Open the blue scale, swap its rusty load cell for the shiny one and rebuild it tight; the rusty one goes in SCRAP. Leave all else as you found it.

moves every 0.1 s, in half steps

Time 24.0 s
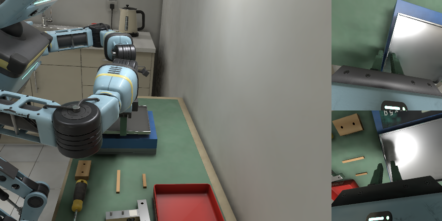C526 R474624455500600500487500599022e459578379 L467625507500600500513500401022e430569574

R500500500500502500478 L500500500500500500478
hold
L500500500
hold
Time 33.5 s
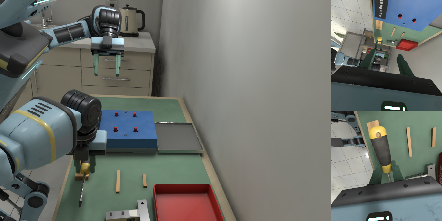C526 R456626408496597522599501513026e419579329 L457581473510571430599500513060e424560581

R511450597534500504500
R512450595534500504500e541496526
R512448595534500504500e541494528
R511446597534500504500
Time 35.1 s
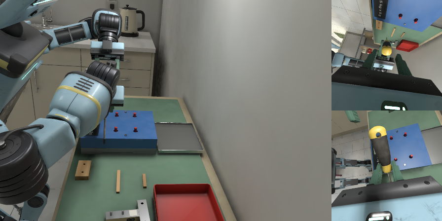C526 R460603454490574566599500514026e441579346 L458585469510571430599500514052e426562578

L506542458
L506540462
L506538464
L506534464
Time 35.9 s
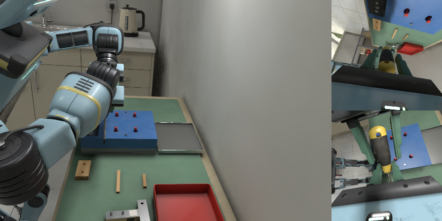C526 R460603454490574566599500514026e441579346 L460598456510571430599500514052e434566568

L500500500500500500460
L500500500500500500460
L500500500500500500460
L500500500500500500467
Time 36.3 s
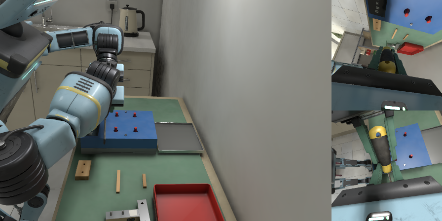C526 R460603454491574566599500514026e441579346 L459598456510571430599500514033e434566568

hold
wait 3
R500500500500500500522
hold
hold
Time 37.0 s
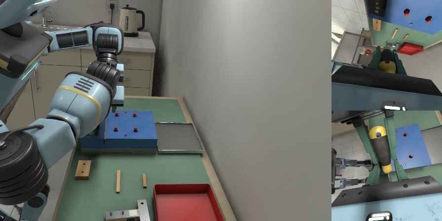C526 R460603454490574566599500514048e441579346 L460598456510571430599500514033e434566568

hold
R501486488
R504464468
R506450452
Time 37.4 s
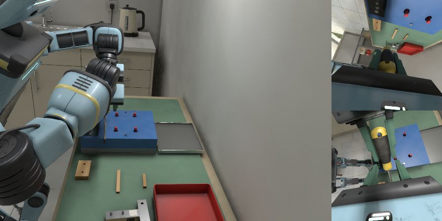C526 R460600451490574566599500514048e439578344 L460598456510571430599500514033e434566568

R507448446
R507458440504500500500 L504496502509516486500e502488494
R505472430510500500500 L514490503524544463500
R504486420518500503500 L520486501535566448500
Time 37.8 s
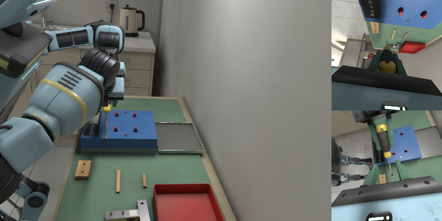C526 R462591438491572569599500514048e430576336 L461597456509575435599487499033e435564566

R504498412522500503500 L522484501539576446500
R504506408524500503500 L522482503536582450500
R502508408524498503500 L522482505536584454500e515472447
R503506428518498503500 L522484505536586458500e513468443
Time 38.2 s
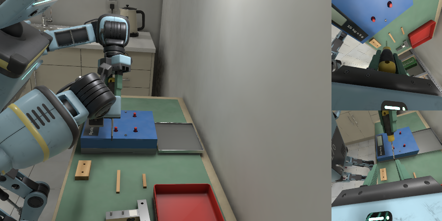C526 R462591418489559580599500514048e412578325 L466594457506588453569462439033e439558555

R502502466508500500500 L522482503536588462500e511472442
L522482503534592468500e509476442
L522484505533594474500e507478440
L522482505533594480500
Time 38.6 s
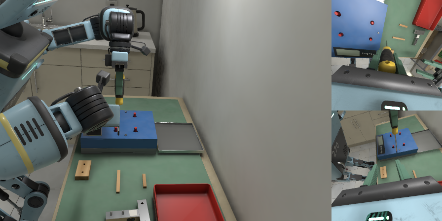C526 R463592414489556582599499514048e408578324 L470590458503596474505473404033e441553542

L522482503533596484500
L520484503531596489500
L518490505528594493500
L514504505522572497500
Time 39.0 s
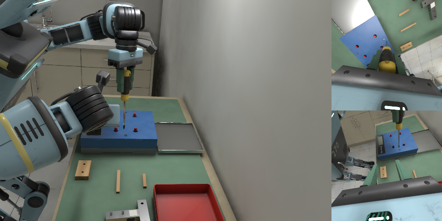C526 R463592414489556582599499514048e408578324 L475587459500600495439496421033e441550528

L510522502512536499500
L506526500
hold
L500502500
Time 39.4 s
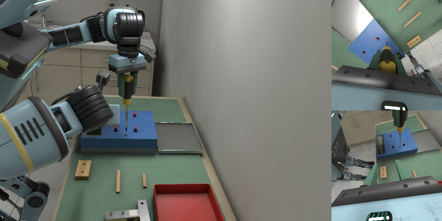C526 R463592414489556582599500514048e408578324 L476591459500600500427500432033e442552526

hold
hold
L500502500
L500506500500500502500
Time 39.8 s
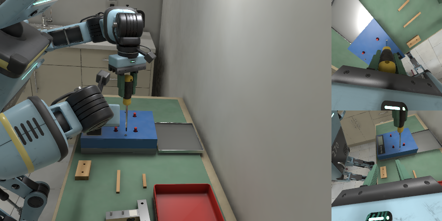C526 R463592414489556582599499514048e408578324 L476591459500600500427500432033e442552526

L500510500
L500510500
L500510500
L500510500
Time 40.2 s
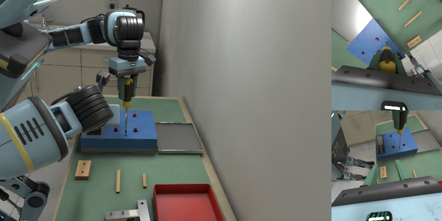C526 R463592414489556582599499514048e408578324 L476593459499600500427500432033e442553526

L500510500
L500508500
L500510500
L500510500
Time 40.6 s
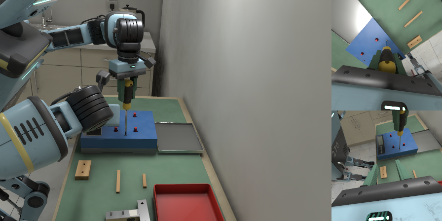C526 R463592414489556582599499514048e408578324 L476595459499600500427500432033e442554526

L500500500
hold
hold
hold
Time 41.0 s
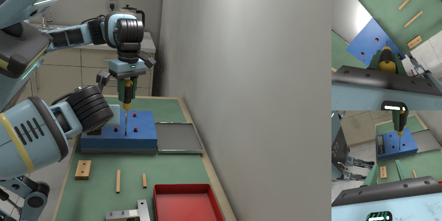C526 R463592414489556582599500514048e408578324 L476595459499600500427500432033e442554526

hold
hold
L500502500
L500504500500492500500
L500504500500452502500
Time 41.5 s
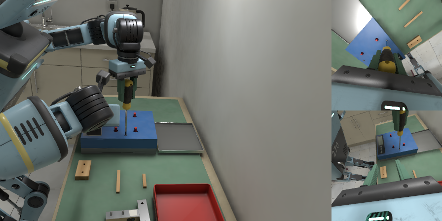C526 R463592414489556582599499514048e408578324 L476595459499600500428500430033e442554526

L500504500500410502500
L500504500500390502500
L500504500500384502500
L500504500500382502500
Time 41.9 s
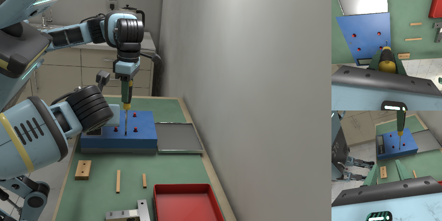C526 R463592414489556582599499514048e408578324 L476595459499600500494500400033e442553527

L500502500500384500500e494482504
L498504500500384500500
L500504500500386500500
L500504500500386502500
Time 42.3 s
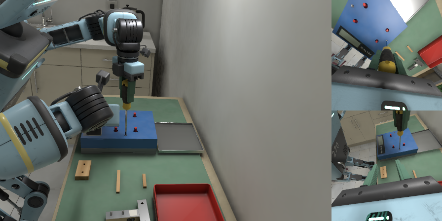C526 R463592414489556582599499514048e408578324 L476595459500600499572499431033e441549527

L500504500500384502500
L500504500500384502500e492480500
L500504500500386500500
L500504500500386500500
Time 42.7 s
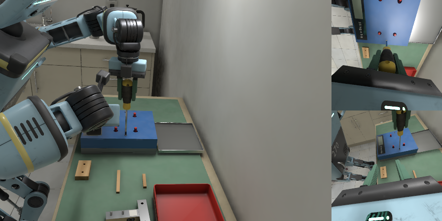C526 R463591414489556582599499514048e408578324 L476595459501600499600500509033e439545527

L500504500500384500500
L500504500500384502500
L500506500500384500500
L500506500500386500500e488476491
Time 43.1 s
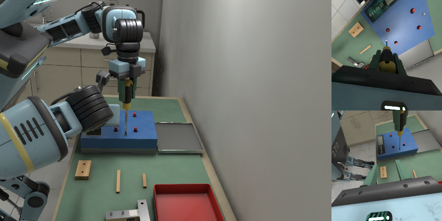C526 R463592414489556582599499514048e408578324 L476595459501600500558500581033e438541527

L500506500500386500500
L500506500500384502500
L500506500500386502500
L498506498500386500500
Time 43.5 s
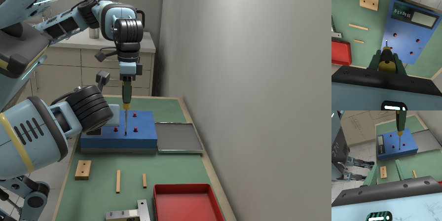C526 R463592414489556582599499514048e408578324 L476595459501600500477500597033e435536525

L498506498502392500500e483474485
L500506498500432500500
L500504500500476502500
L500496500
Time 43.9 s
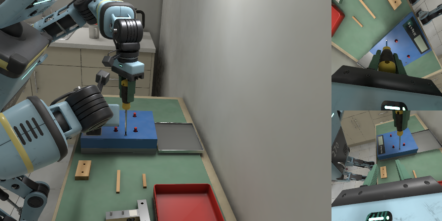C526 R463592414489556582599499514048e408578324 L476595459501600501432500573033e433533523

L500488500500508500500
L500486500500548500500
L500492500500590500500
L500500500500610500500
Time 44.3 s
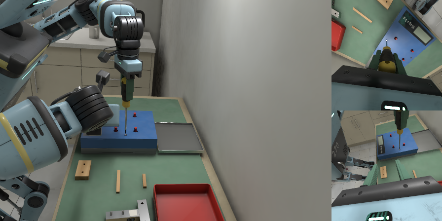C526 R463592414489556582599499514048e408578324 L476593459500600501451500587033e434534524

L500500500500614500500
L500500500500616498500
L500500500500616498500e510518508
L500500500500614500500
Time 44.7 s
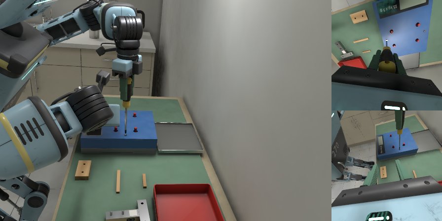C526 R463592414489556582599499514048e408578324 L476593459501600500543500590033e437539526

L502500500502614500500
L502500498500616498500
L500500498500616500500
L500498500500614500500e506514502
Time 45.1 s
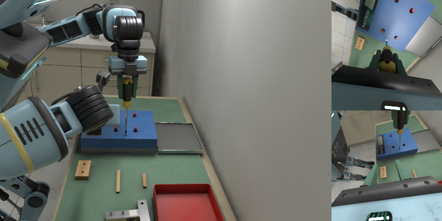C526 R463592414489556582599499514048e408578324 L476593459501600499596500527033e439544527

L500500500500616500500
L500500500500616498500
L498502500500614500500
L498498500500614500500
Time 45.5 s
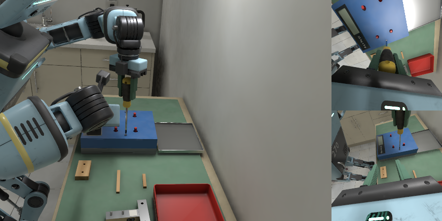C526 R463592414489556582599499514048e408578324 L476593459500600498584499445033e441548527

L500500498502616500500
L500500498502616498500e502510496
L500500500500616500500
L500498502500616500500
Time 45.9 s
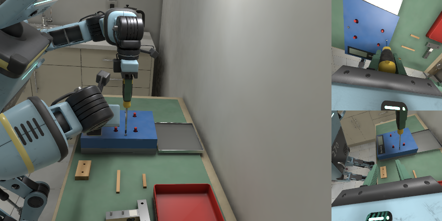C526 R463592414489556582599500514048e408578324 L476593459499600499513499401033e442551526

L500500502500614500500
L498500500500616500500
L498500500500608500500
L500502500502568498500
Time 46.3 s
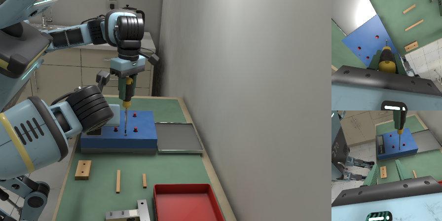C526 R463592414489556582599499514048e408578324 L476593459498600500435499424033e442554526

L500504500
L500510500500504500500
L500514500
L500510500
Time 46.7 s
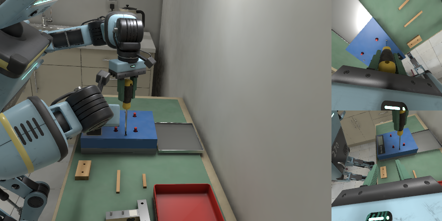C526 R463592414489556582599499514048e408578324 L476595459499600500427500432033e443556526

L500504500
hold
hold
L500506500500452500500e498490502
L500506498500404502500
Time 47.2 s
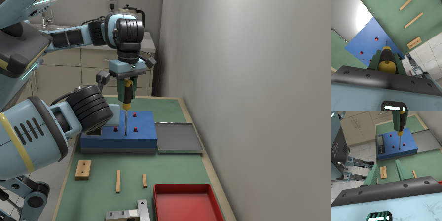C526 R463592414489556582599499514048e408578324 L476595459499600500436500423033e443555526

L502506498500386502500
L500506498500384502500
L500506500500384500500
L500506500500382500500
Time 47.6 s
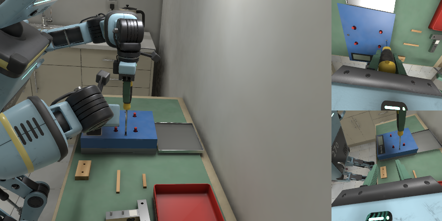C526 R463592414489556582599499514048e408578324 L476595459499600500515500401033e442552527

L502506500498382500500
L502506500500384502500e494484504
L502506500500384502500
L500506498500384500500
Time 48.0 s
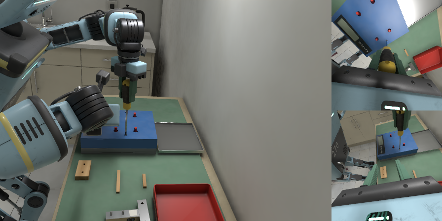C526 R463591414489556582599499514048e408578324 L476595459499600499585500447033e441549527

L500506500500382500500
L500506500500382500500
L500506500500382500500e492480498
L500506500500384500500
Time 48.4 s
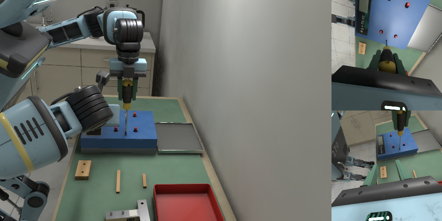C526 R463592414489556582599499514048e408578324 L476595459501600499595500530033e439545527

L500506500500384500500
L500506500500382500500
L500506500500382500500e490480496
L500506500500384500500
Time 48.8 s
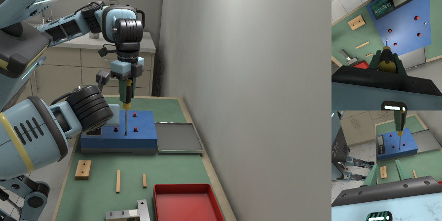C526 R463592414489556582599499514048e408578324 L476595459501600500550499587033e438541526

L500506500500384500500
L500506500500382500500e486476491
L500506500500382500500
L500508498500392500500
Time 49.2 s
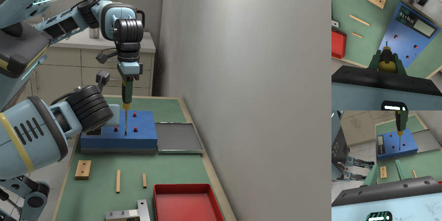C526 R463592414489556582599499514048e408578324 L476595459501600501467500594033e435536524

L500508498500430500500
L500506500
L500498500
L500492500500506500500
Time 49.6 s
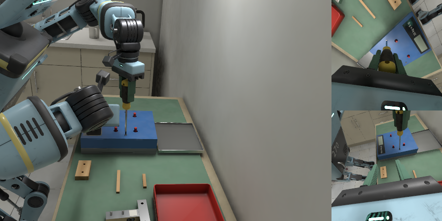C526 R463592414489556582599499514048e408578324 L476595459500600501432499573033e434535523

L500490500500546500500
L500494500500590500500
L502498500500612500500e510518508
L502500500500614500500
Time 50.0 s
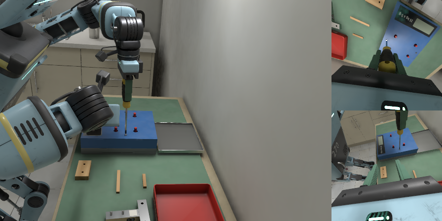C526 R463592414489556582599499514048e408578324 L476593459501600501481500598033e435537524

L500500500500614500500
L500500500500614500500
L500500500500614500500
L500500498500616500500
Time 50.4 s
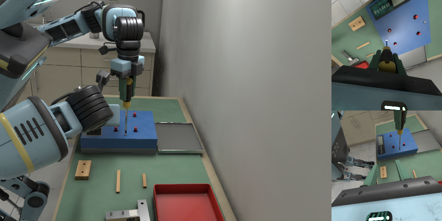C526 R463592414489556582599499514048e408578324 L476593459501600500561500579033e438542526

L500500500500616498500e508514504
L500498500500616498500
L500500500500614500500
L500500500500614500500
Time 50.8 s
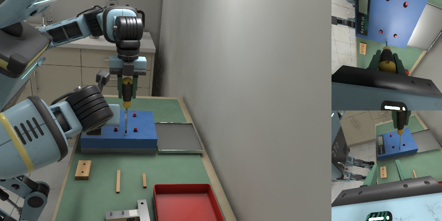C526 R463592414489556582599499514048e408578324 L476593459501600499600499506033e440546527

L500500500500616500500
L500500498500616500500
L498500498502616500500e502508494
L498500498502616500500
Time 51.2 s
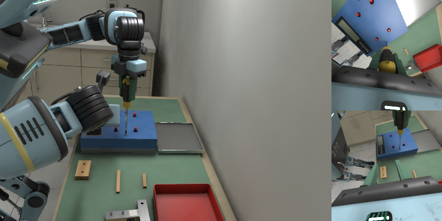C526 R463592414489556582599500514048e408578324 L476594459499600499569500428033e441550527

L500498500500614500500
L500500502500614500500
L500500502500616500500
L500500500500616498500
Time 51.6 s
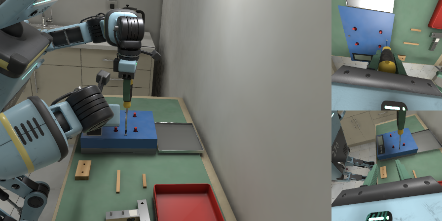C526 R463592414489556582599499514048e408578324 L476593459499600500502500400033e442553526

L500500498500614500500
L500500500502608500500
L498502500500568500500
L498504500
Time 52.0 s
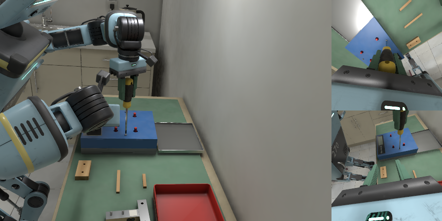C526 R463592414489556582599499514048e408578324 L476594459499600500428499430033e443555526

L500508502500504500500
L500512500
L500510500
hold
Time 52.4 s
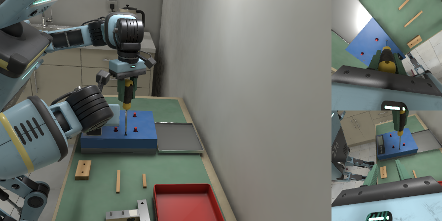C526 R463592414489556582599499514048e408578324 L476595459499600500427500432033e443556526

hold
L502506500500452500500e498492502
L502508498500404500500
L502508498500386500500
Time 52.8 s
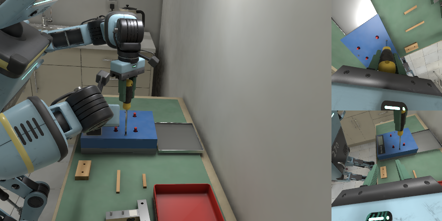C526 R463592414489556582599500514048e408578324 L476595459499600500444500417033e442554526

L502508498500384500500
L502508500498382500500
L502508500498382500500
L502508500498382500500e496486508
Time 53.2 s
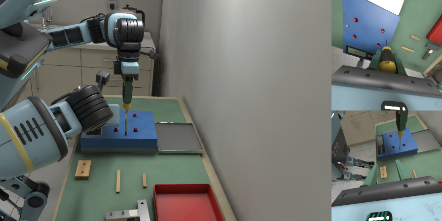C526 R463592414489556582599499514048e408578324 L476595459499600499536500407033e442552527

L502508498500384500500e496486502
L502508498500382500500e496486500
L502508500500382500500e494484504
L502508500498382500500
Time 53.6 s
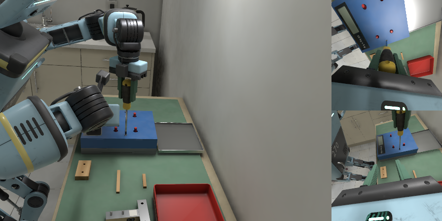C526 R463592414489556582599499514048e408578324 L476595459500600499590500457033e441548527

L502508500498384500500
L500508500500384500500
L500508500500382500500
L500508500500382500500
